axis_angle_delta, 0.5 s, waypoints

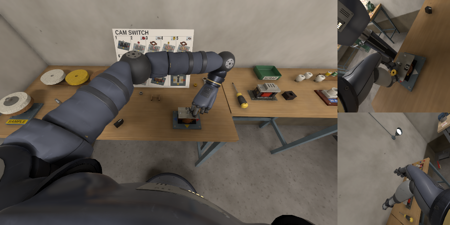R 358 -443 1327, 90 43 -4, 43 -90 0, 96, tips 15 -12 123, 21 106 124, 4 106 125, -13 107 122, -28 104 102. L 454 -30 942, 0 -1 -100, 93 -37 0, 12, tips 16 -35 123, 23 -61 125, 6 -63 125, -10 -43 56, -22 -42 51. Head 14 56. Camera 120 18 1394, 54 13 -83, 24 -97 0

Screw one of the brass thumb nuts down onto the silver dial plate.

right position: 0.0 -0.1 0.0; rotation: 0.85 -0.48 0.22 0.1
left position: -0.1 0.0 0.6; rotation: 0.09 0.01 1.00 8.4; thumb: 0.0 0.2 0.0; index: 0.0 -0.1 0.0; middle: 0.0 -0.1 0.0; ring: 0.0 0.0 0.0; little: 0.0 0.0 0.0
head: -0.1 0.0
